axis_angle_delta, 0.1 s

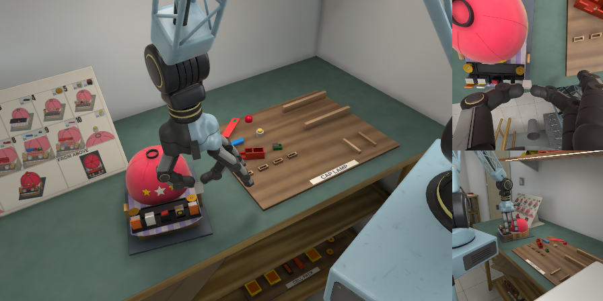R 516 165 125, 0 -1 -100, -51 -86 1, 11, tips 0 -19 158, 30 103 172, 0 15 161, -30 102 173. Camera 76 481 656, 56 -52 -64, -71 -70 -6

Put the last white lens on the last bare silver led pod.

position: 0.3 4.5 -0.4; rotation: 0.88 -0.37 0.31 1.0; gripper: 0.0; thumb: 0.0 1.1 -0.6; index: 0.0 -0.5 0.2; middle: 0.0 -1.7 -1.0; ring: 0.0 -0.4 0.2
